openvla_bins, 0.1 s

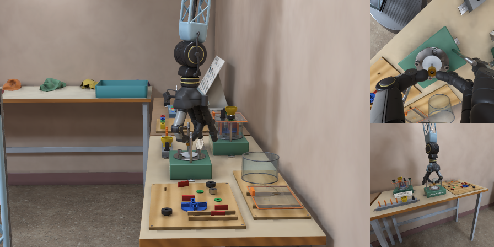R 14 55 1680, 0 98 20, 60 -16 78, 14, tips 0 -20 158, 30 98 175, 0 17 160, -30 98 175. Camera 484, 0 -98 -20

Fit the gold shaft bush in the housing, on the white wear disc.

128 133 129 128 128 128 0 128 128 128 128 128 128 128 128 128 128 128 128
